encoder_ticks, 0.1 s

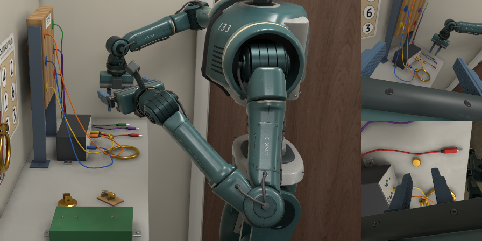R joints 73 76 -91 101 -98 72 -69, 412 -417 108, 2 1 -100, -100 -9 -2, 32. L joints -2 30 -1 140 -96 54 -23, 364 84 329, 42 -90 -7, -89 -43 17, 110. Torso joints 508. Base. Camera 307 1507 763, -6 -94 -34, -100 5 4
2874,2912,1014,3192,935,2866,1259,32,2028,2390,2035,3640,961,2657,1791,110,508,0,0,2048

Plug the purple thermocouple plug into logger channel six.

2839,2965,1022,3191,942,2836,1518,32,2028,2390,2035,3640,961,2658,1792,110,508,0,0,2048
